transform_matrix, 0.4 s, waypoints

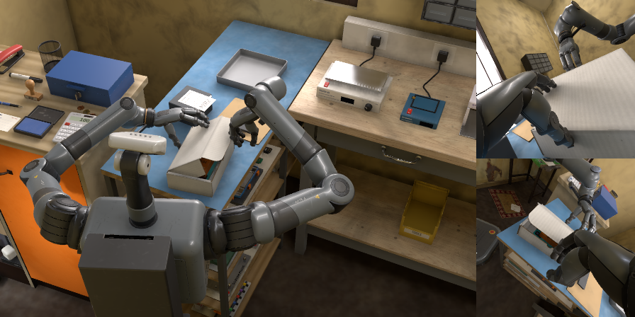R 517 -220 1028, -3 -15 -99, 25 95 -16, 24, tips 17 27 123, 25 67 125, 6 68 125, -14 68 121. L 597 -39 982, -10 -69 -72, -24 72 -65, 96, tips 17 15 121, 29 -106 123, 6 -108 124, -18 -107 121. Base. Camera -854 -300 2282, 72 6 -69, 6 -100 -2
right matrix: -0.967 0.252 -0.030 0.517 0.253 0.955 -0.155 -0.220 -0.010 -0.157 -0.987 1.028; gripper: 0.024; thumb: 0.017 0.027 0.123; index: 0.025 0.067 0.125; middle: 0.006 0.068 0.125; ring: -0.014 0.068 0.121
left matrix: -0.966 -0.241 -0.096 0.597 -0.112 0.720 -0.685 -0.039 0.234 -0.651 -0.722 0.982; gripper: 0.096; thumb: 0.017 0.015 0.121; index: 0.029 -0.106 0.123; middle: 0.006 -0.108 0.124; ring: -0.018 -0.107 0.121
base: 0.000 0.000 0.000

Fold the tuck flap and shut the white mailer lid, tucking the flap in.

right matrix: -0.970 0.243 0.019 0.521 0.244 0.969 0.031 -0.208 -0.011 0.035 -0.999 0.997; gripper: 0.030; middle: 0.006 0.080 0.126; ring: -0.015 0.068 0.121
left matrix: -0.963 -0.249 -0.106 0.595 -0.112 0.725 -0.680 -0.043 0.246 -0.642 -0.726 0.979; gripper: 0.090; thumb: 0.021 0.009 0.122; middle: 0.006 -0.100 0.126
base: 0.000 0.000 0.001
